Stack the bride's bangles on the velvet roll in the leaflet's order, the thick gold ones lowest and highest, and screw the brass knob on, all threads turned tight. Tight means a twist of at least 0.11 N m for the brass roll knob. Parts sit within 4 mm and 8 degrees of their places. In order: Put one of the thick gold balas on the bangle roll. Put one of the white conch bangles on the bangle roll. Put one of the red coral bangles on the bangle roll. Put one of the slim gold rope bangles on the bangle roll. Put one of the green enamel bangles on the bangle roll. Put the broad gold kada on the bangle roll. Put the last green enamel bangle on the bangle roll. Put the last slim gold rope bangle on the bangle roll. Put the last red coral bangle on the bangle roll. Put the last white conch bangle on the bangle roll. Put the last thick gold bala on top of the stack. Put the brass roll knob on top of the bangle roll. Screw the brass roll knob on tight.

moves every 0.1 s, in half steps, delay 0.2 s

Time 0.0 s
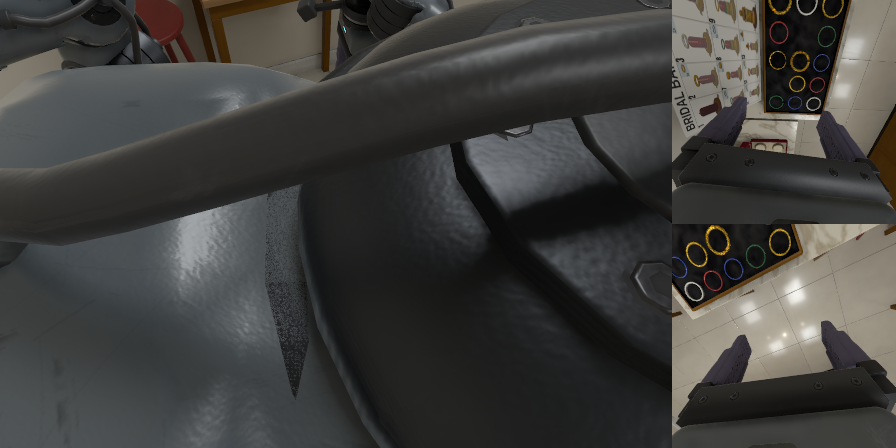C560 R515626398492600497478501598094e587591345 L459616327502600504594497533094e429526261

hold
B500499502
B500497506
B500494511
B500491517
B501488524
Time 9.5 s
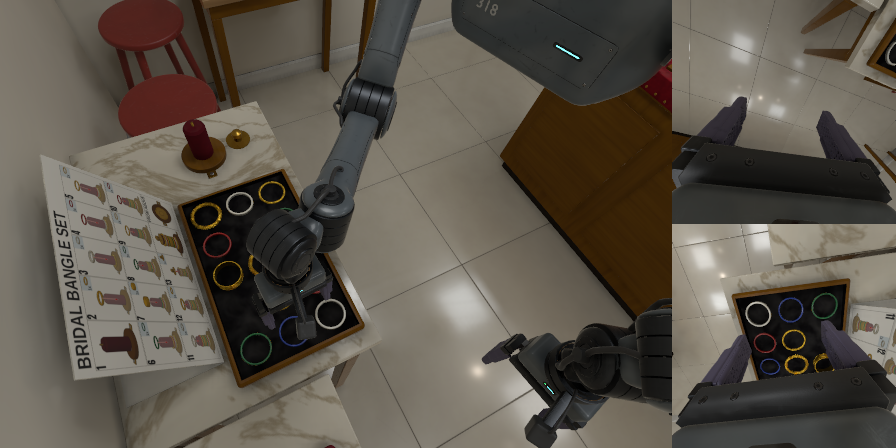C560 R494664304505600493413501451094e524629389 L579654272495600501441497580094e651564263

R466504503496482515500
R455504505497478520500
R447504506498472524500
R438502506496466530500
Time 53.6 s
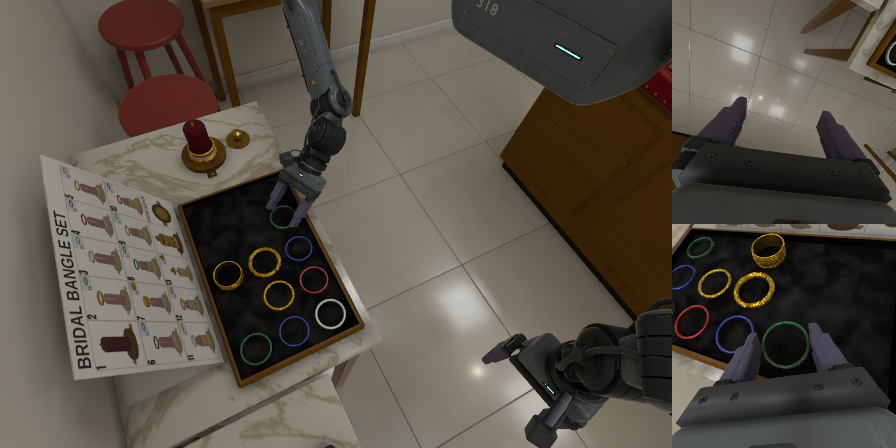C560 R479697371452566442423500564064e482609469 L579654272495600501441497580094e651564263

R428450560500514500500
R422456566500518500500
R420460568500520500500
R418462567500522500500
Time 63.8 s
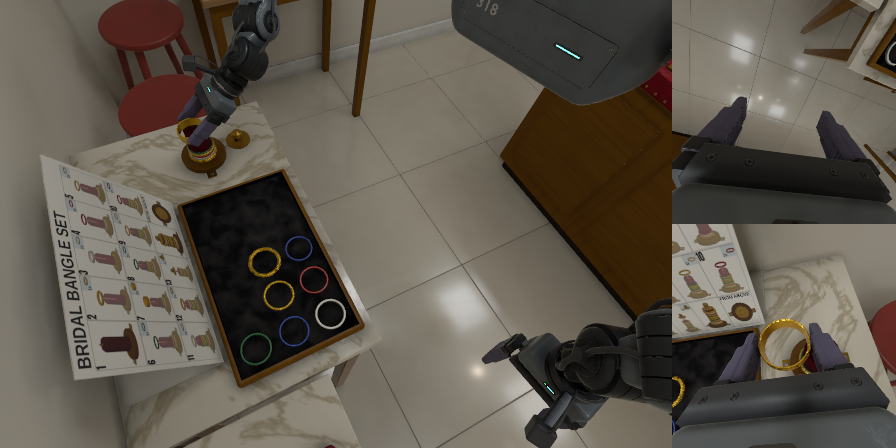C560 R424670412432565466456501590065e479570491 L579654272495600501441497580094e651564263

R490502528500502500500
hold
hold
hold
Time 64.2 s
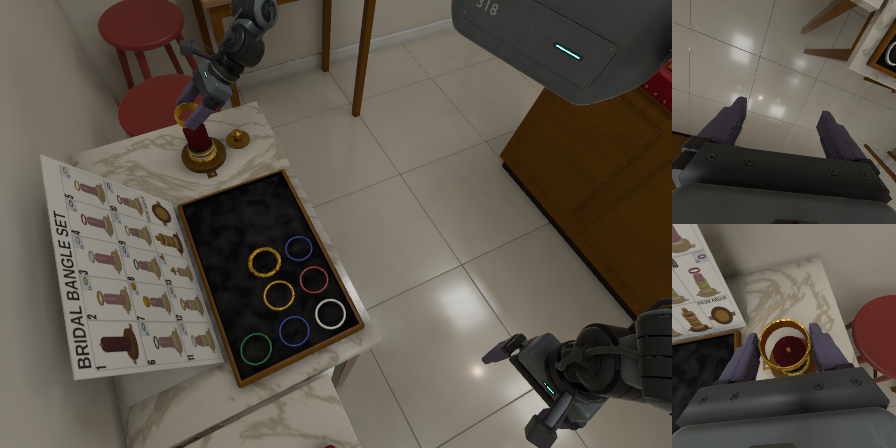C560 R422670420431565468458500591065e480567492 L579654272495600501441497580094e651564263

hold
R498516499
R498536499
R500552500
R502560501
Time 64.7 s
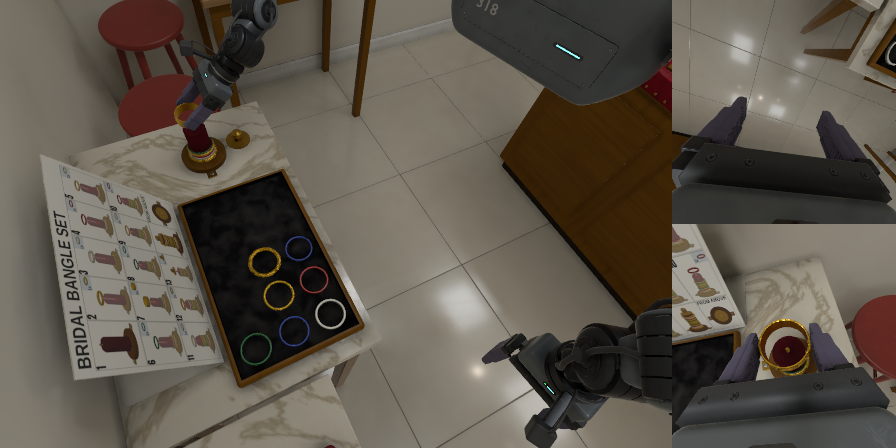C560 R421673420431565468458500591065e480570491 L578654272495600501441497580094e651564263

R502568501
R500570500
R500554500
R502532501
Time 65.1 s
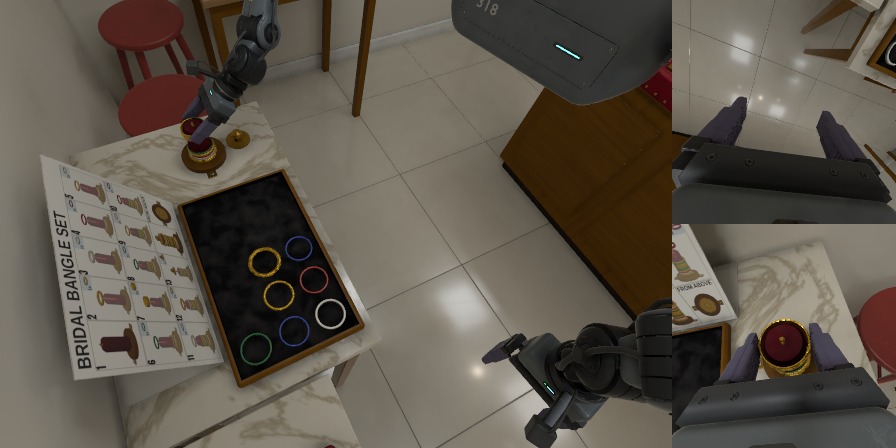C560 R421689420431565468458500591065e479581487 L579654272495600501441497580094e651564263

R500514500
R500504500
hold
hold
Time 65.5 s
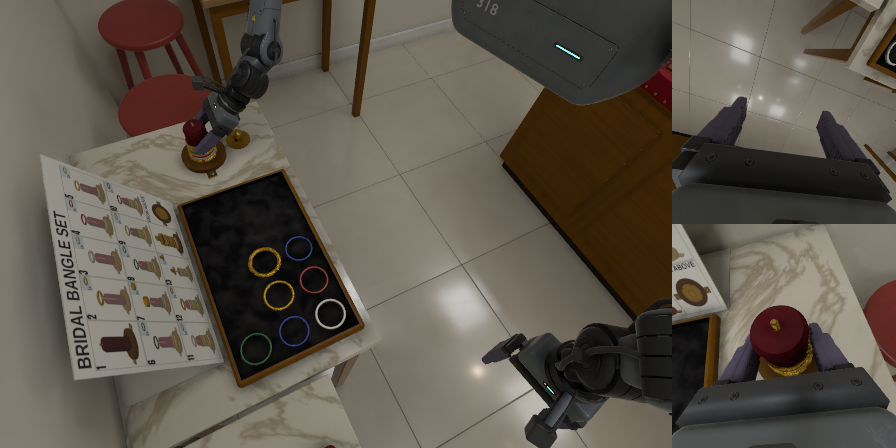C560 R421693420431564468458500591065e479585485 L579654272495600501441497580094e651564263

R502500501500500500513
hold
R500500500
hold
hold
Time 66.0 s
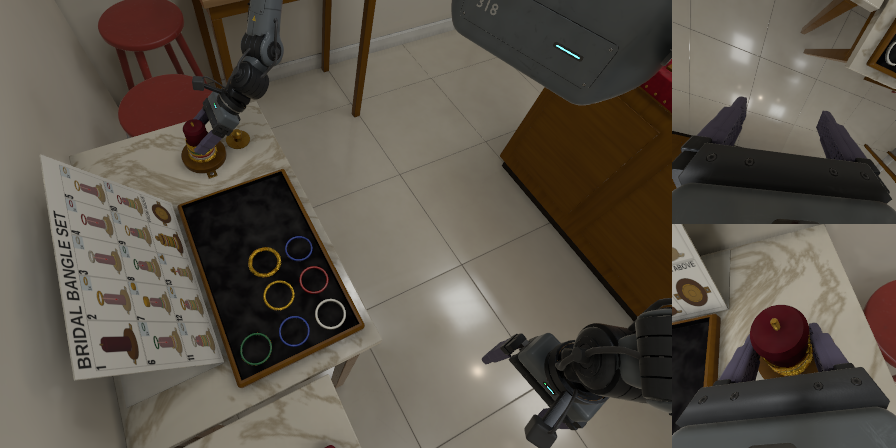C560 R422693420431564468458500591068e479585485 L579654272495600501441497580094e651564263

hold
R507494504
R520484510
R539472517
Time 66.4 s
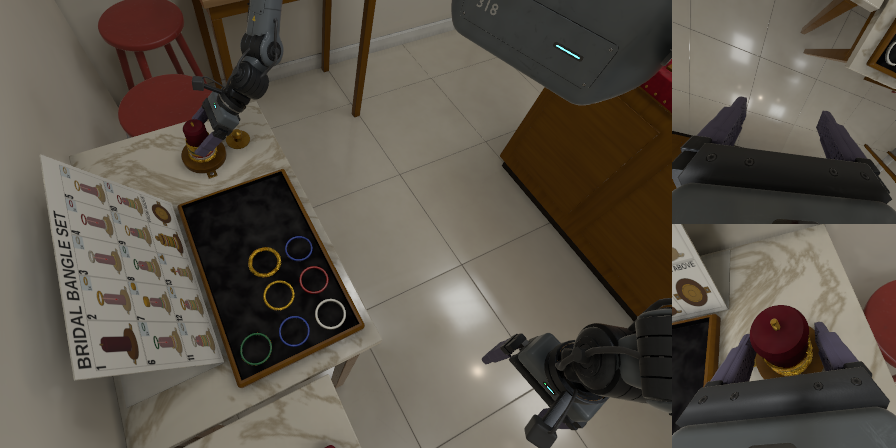C560 R423692420431564468458500591078e479584486 L579654272495600501441497580094e651564263

R558456522
R568454502
R568468462500498500500
R557486424500494500500
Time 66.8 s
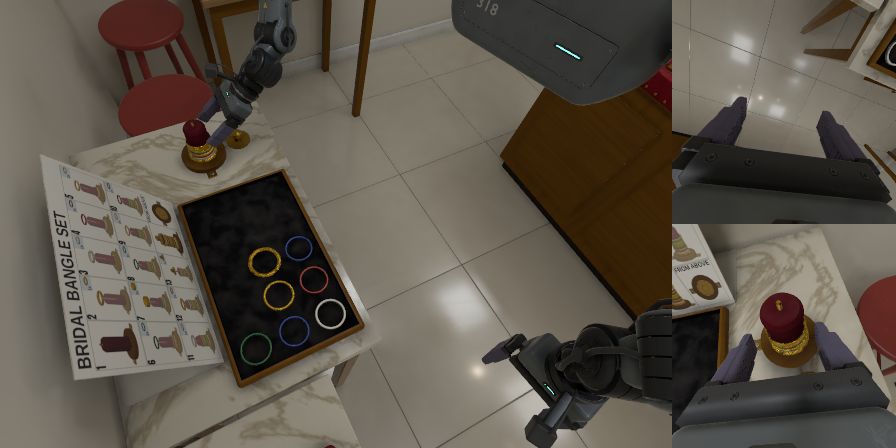C560 R435683422431565468458500591078e480576490 L578655273495600501441497580094e651564263

R541502401500488500500e487544470
R530508394499484502500
R527510391498482501500
R530512394498482499500
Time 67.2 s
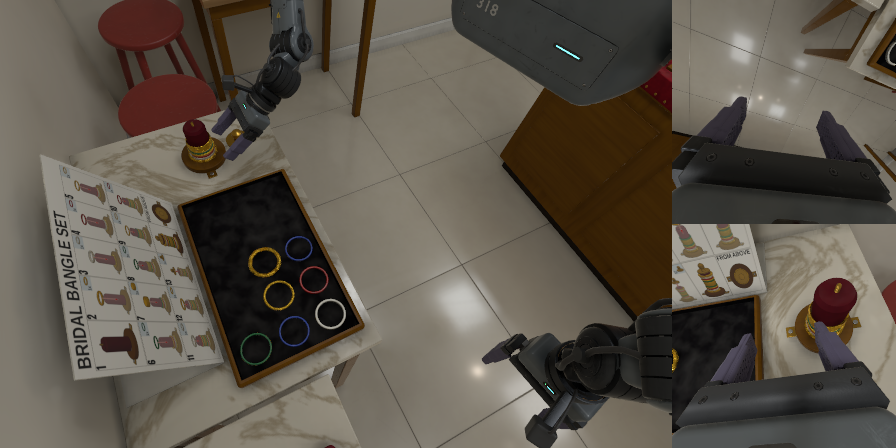C560 R444683400434564462450500586078e478585485 L578654272495600501441497580094e651565263

R528510394500480500500
R529510392500478500500
R529512392498476499500
R529512392498476499500
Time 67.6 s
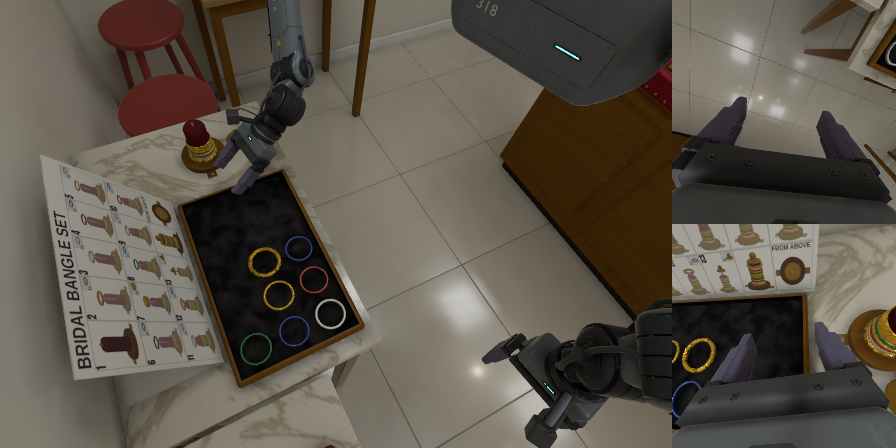C560 R450686380439564453439500579078e477596475 L579654272495600501441497580094e651564263

R528510394500474500500e491534440
R530510394500474500500e490530437
R530510394500476500500e493530434
R530512394500476500500
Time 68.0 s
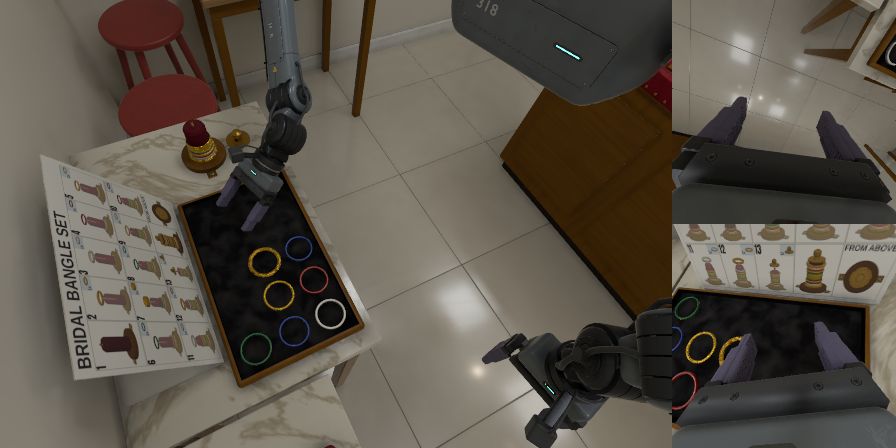C560 R456688356449563442425500566078e475604462 L579654272495600501441497580094e651564263

R530510394498476499500
R530510394498476499500
R530510394500478500500
R528510394500480500500
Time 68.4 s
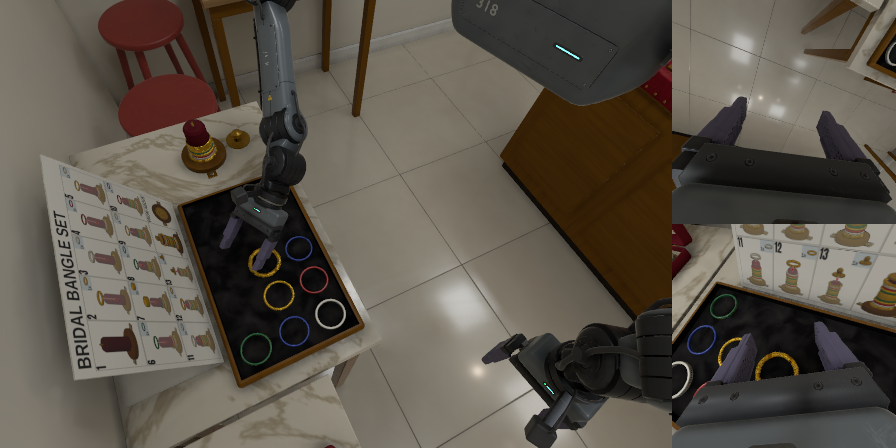C560 R463691333461563433414500551078e475610447 L579654272495600501441497580094e651564263

R530510396500480500500
R529510400500482500500
R526510403500486500500
R523508421500490500500
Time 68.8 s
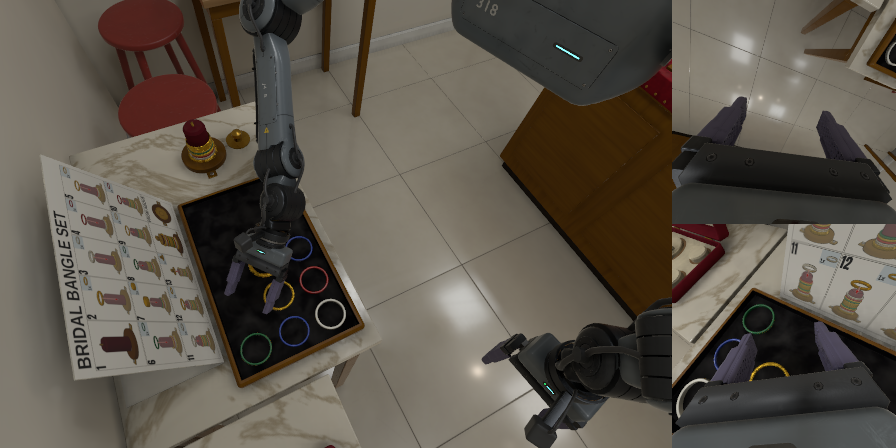C560 R469693309471563428407500538078e478615428 L579654272495600501441497580094e651564263

R517504444498494499500
R508504471500496500500
R503502488
hold
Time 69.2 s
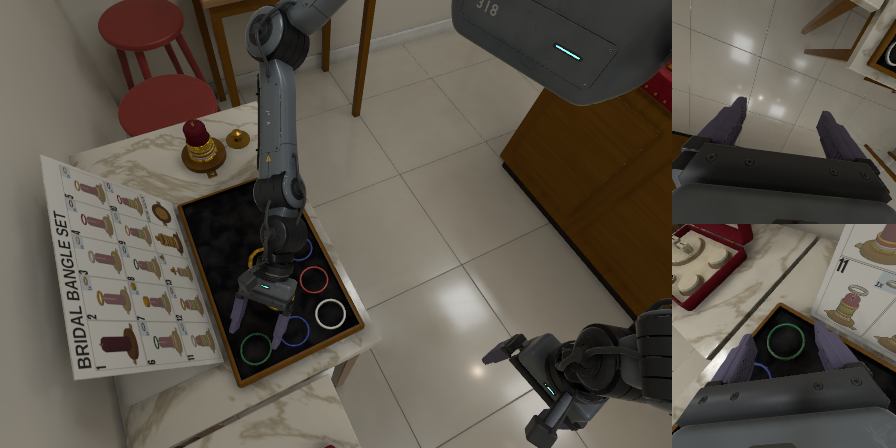C560 R473694296475563426405500533078e481616416 L579654272495600501441497580094e651564263

hold
hold
R496510493
R494522484
R496532482
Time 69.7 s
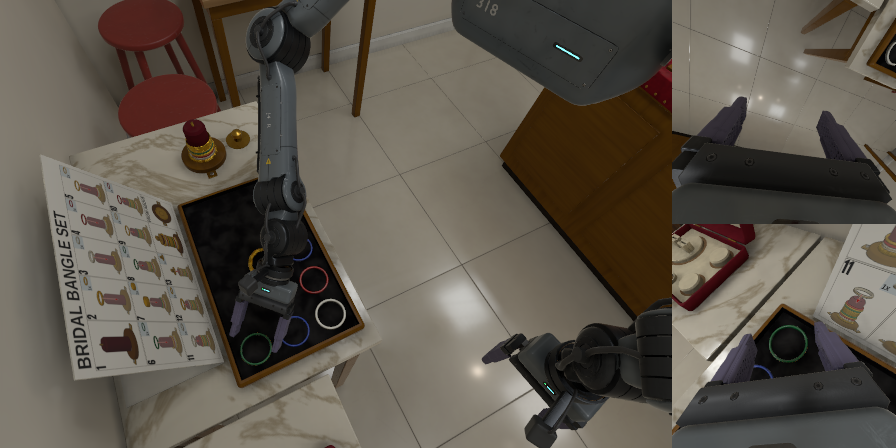C560 R473695296475563426405500532078e482617415 L579654272495600501441497580094e651564263

R497538487
R498532493
R499520498
R500510500
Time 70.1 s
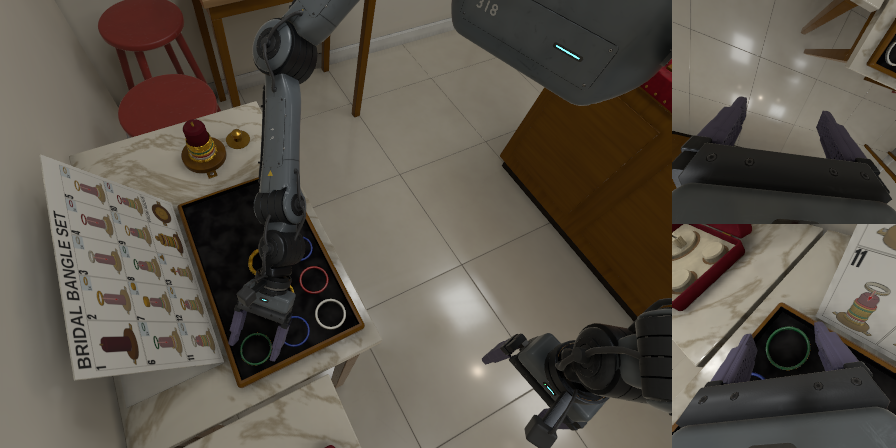C560 R472702292475563426405500532078e486619409 L579654272495600501441497580094e651564263

hold
hold
hold
R499502502500500500482
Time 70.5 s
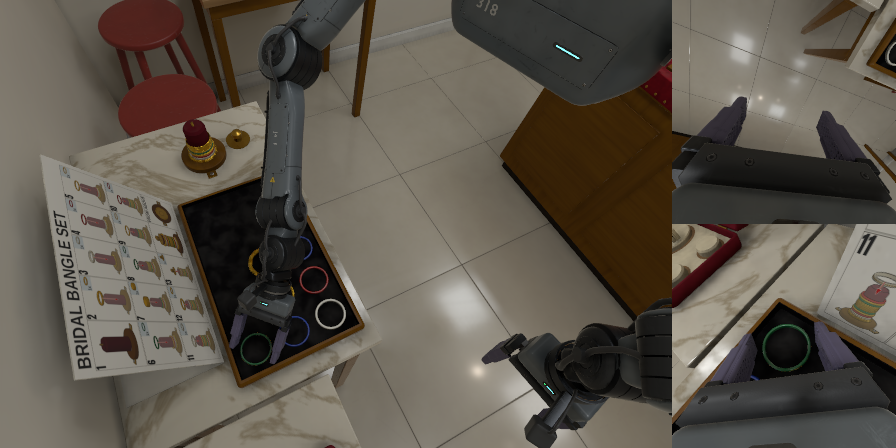C560 R472703292475563426405500532078e487619409 L579654272495600501441497580094e651564263

hold
R502502501
hold
hold
hold
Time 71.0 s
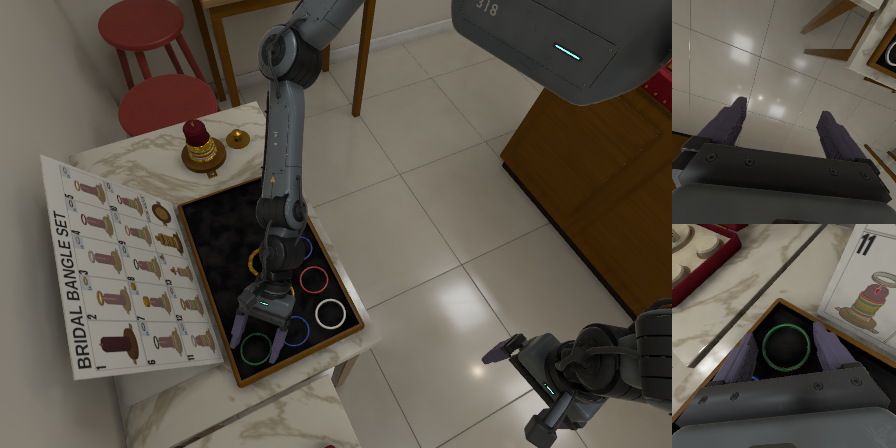C560 R472703292475562426405500533064e487619409 L579654272495600501441497580094e651564263

R500496500
R499484502500500500495
R496462507
R490444520
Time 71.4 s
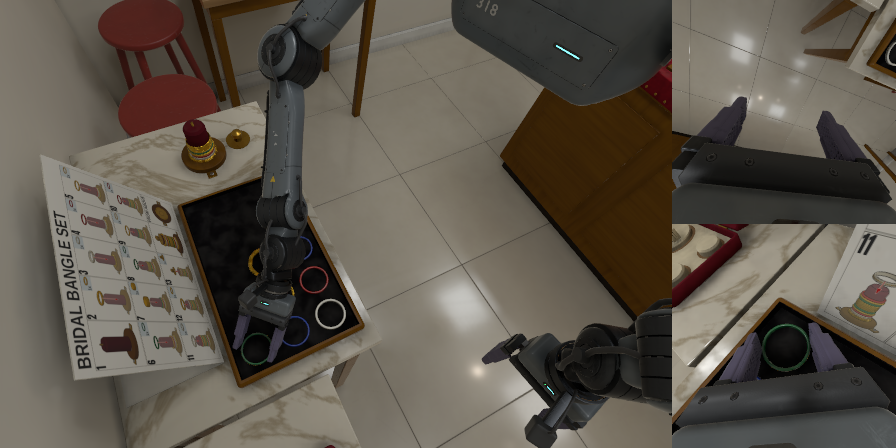C560 R472702292475562426405500532064e486619409 L579654272495600501441497580094e651564263

R480442544500502500500
R470454573500506500500
R463468592500512500500
R462476597498514499500
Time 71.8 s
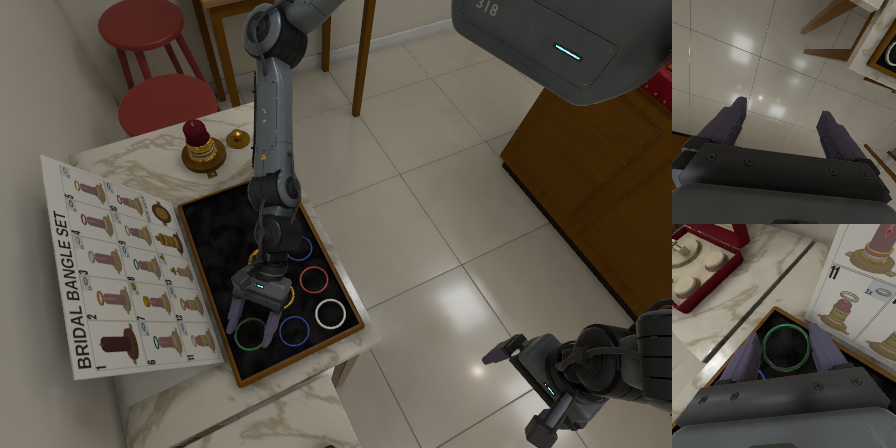C560 R467690305472563427407500536064e478614422 L578654272495600501441497580094e651564263

R460480597498516499500
R459482599500518500500
R461480599500520500500
R461480599500520500500
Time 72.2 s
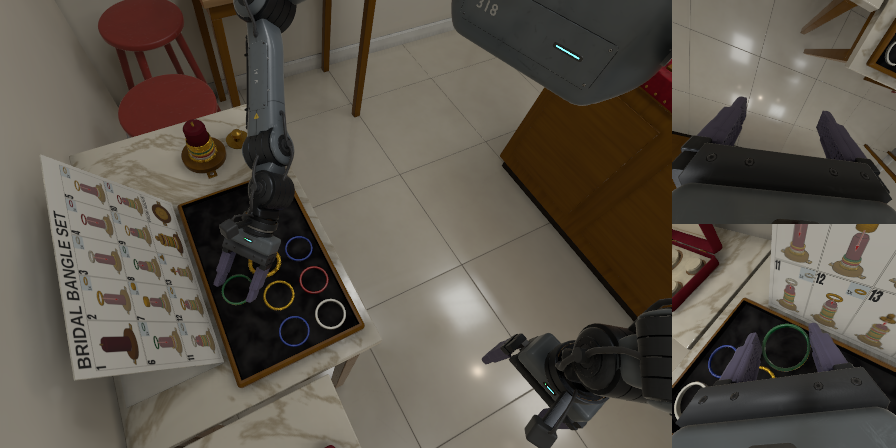C560 R459686324464562430411500546064e473609442 L579654272495600501441497580094e651564263

R459480599500522500500
R459480599500524500500
R459480599500524500500
R459482601500522500500
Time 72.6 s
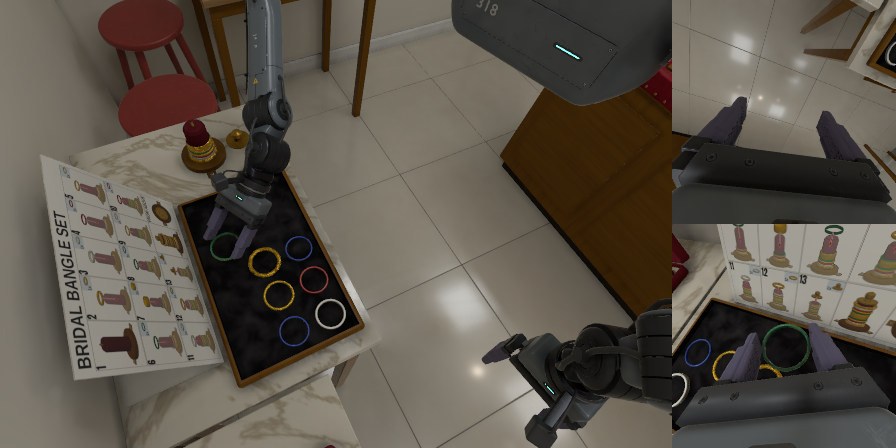C560 R450681346453562437420500560064e472602459 L579654272495600501441497580094e651564263

R459482601500522500500
R459480601500524500500
R461480599500524500500
R459478599500524500500
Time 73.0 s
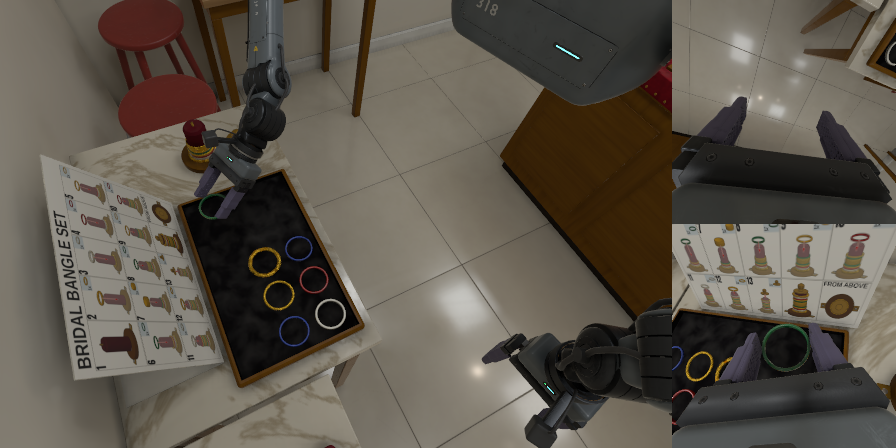C560 R442677368443563447432501573064e474593473 L579654272495600501441497580094e651564263

R461480601502522501500
R461480601501520502500
R461484599500518500500
R459486601500518500500
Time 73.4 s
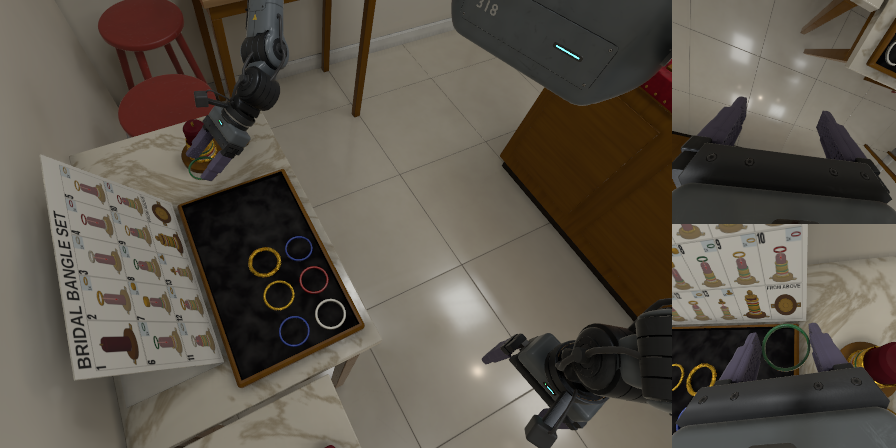C560 R433672390435562457445500583064e476582484 L579654272495600501441497580094e651564263

R460490597500516500500
R465496594500514500500
R471500579500510500500
R479500555500508500500
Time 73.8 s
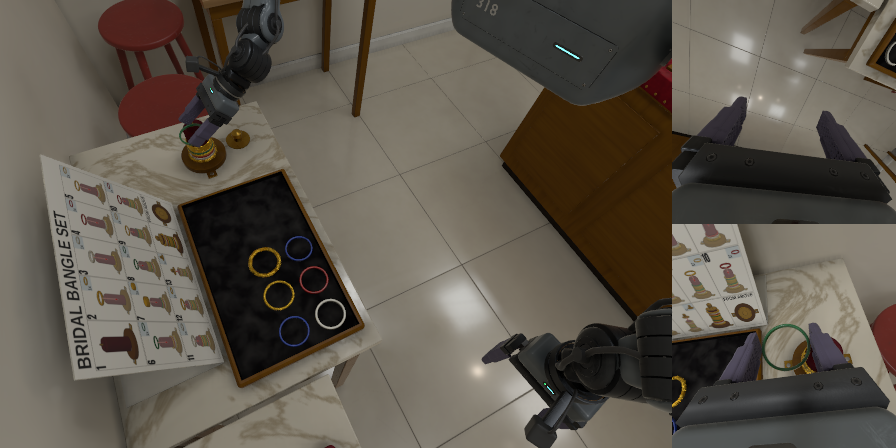C560 R425670412430563465455500589064e479571491 L579654272495600501441497580094e651564263

R488500530
R495500511
hold
hold
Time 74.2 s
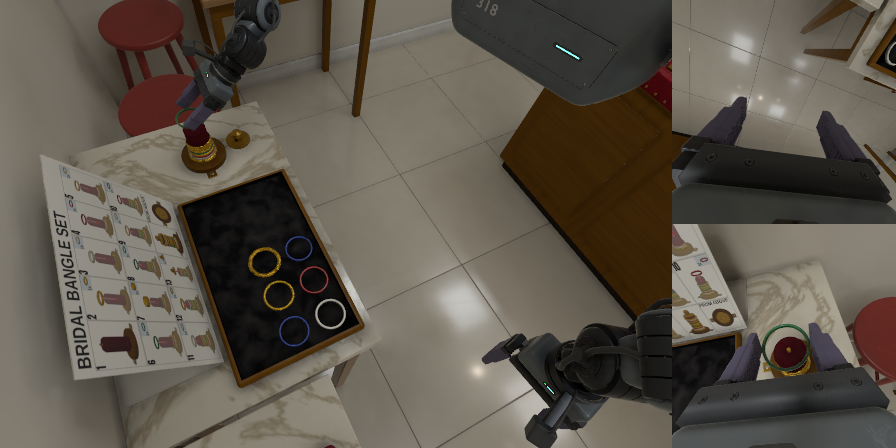C560 R421670420429563467459500591064e480567492 L579654272495600501441497580094e651564263

R500514500
R500530500
R502540499
R502546499
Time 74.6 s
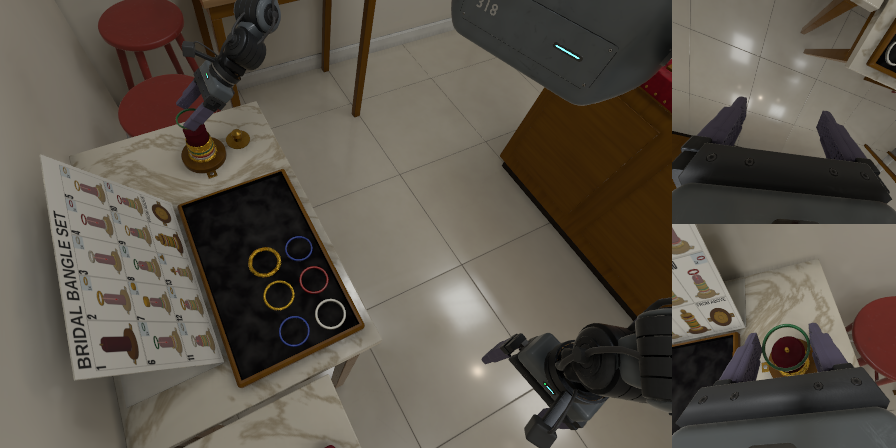C560 R421673420429563467458500591064e480570491 L579654272495600501441497580094e651564263

R502552501
R500552500
R500540500e493528481
R500524500
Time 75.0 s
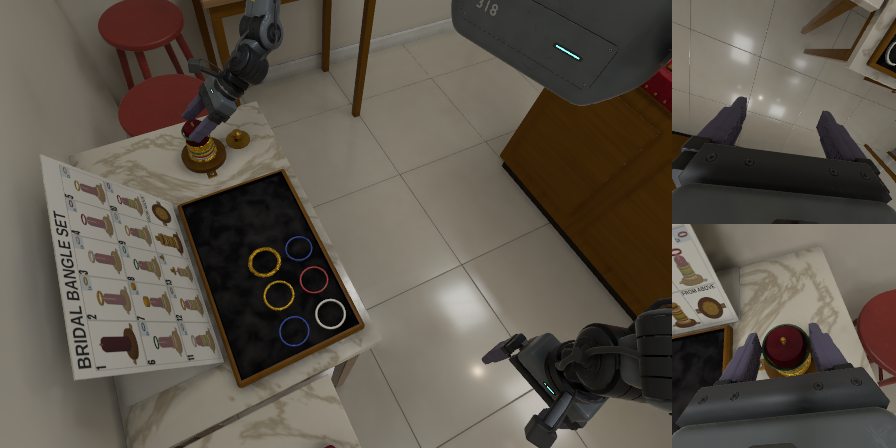C560 R422684420429563467458500591064e479579488 L579654272495600501441497580094e651564263

R498508499
hold
hold
hold
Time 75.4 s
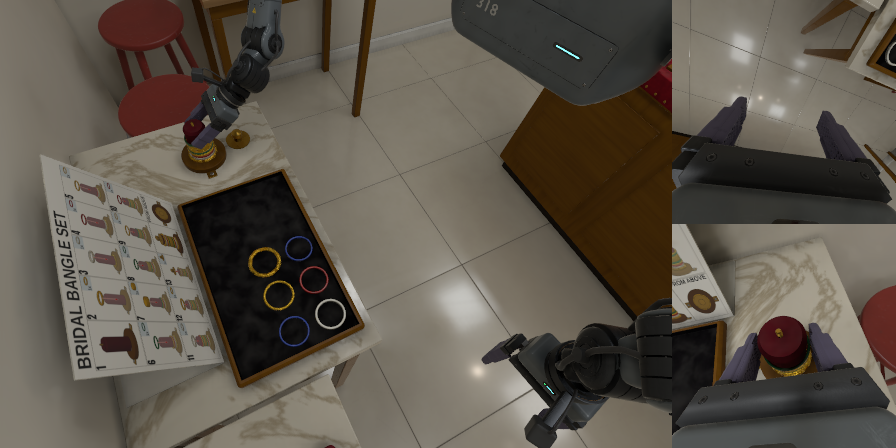C560 R422687420429563468459500591064e478581486 L579654272495600501441497580094e651564263

R500500500500500500518
hold
hold
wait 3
R502498501
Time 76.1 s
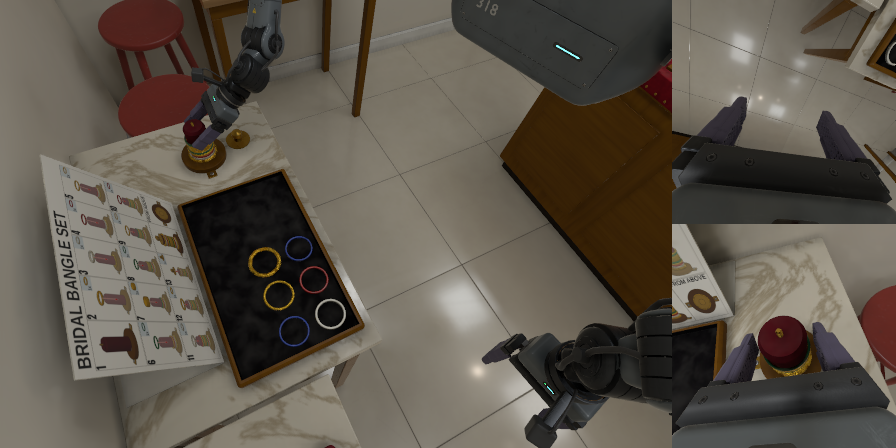C560 R422687420429563468459500591082e478581486 L579654272495600501441497580094e651564263

R513490506
R528480512
R550466513
R567460505
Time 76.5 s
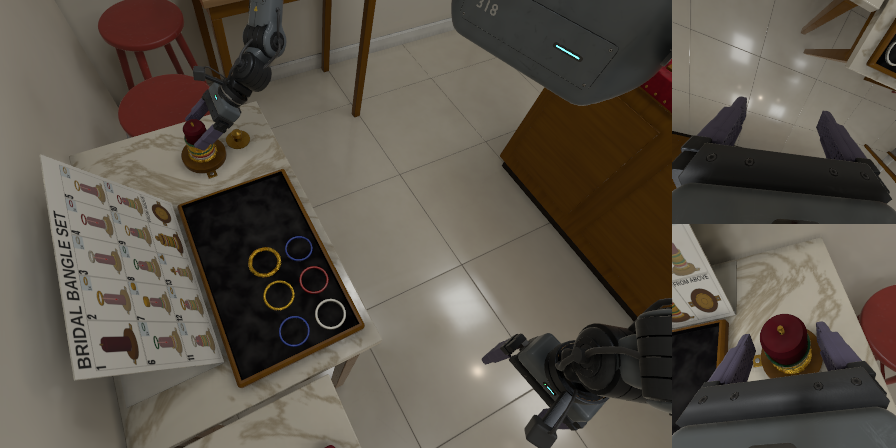C560 R425685421429563467458500591082e479578488 L579654272495600501441497580094e651564263

R570474471500496500500
R565494435500492500500
R557506410500486500500
R549514403500482500500
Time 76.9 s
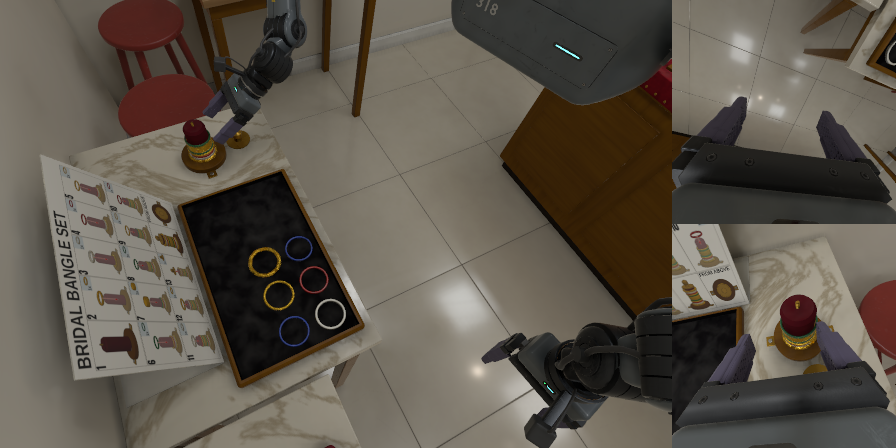C560 R439680415430563466456500590082e480577489 L579655272495600501441497580094e651564263

R545516402500480500500
R545516400500478500500
R545516400500476500500
R547518401501474498500
